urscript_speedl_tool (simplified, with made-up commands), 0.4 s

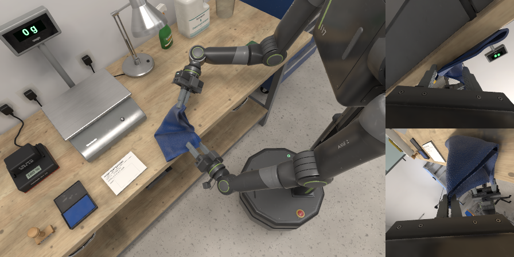R -100 708 529, -34 37 -86, 70 71 4, 5. L -57 835 425, -60 1 80, -59 -69 -43, 56. Camera 1743, -7 85 51, 100 8 0

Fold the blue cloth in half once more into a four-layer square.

right: speedl(in_tool([0.000, 0.000, 0.000, 0.00, 0.00, 0.00]), a=5)
right: rq_move(246)
left: speedl(in_tool([-0.001, -0.023, 0.000, -0.01, 0.02, -0.03]), a=5)
left: rq_move(200)
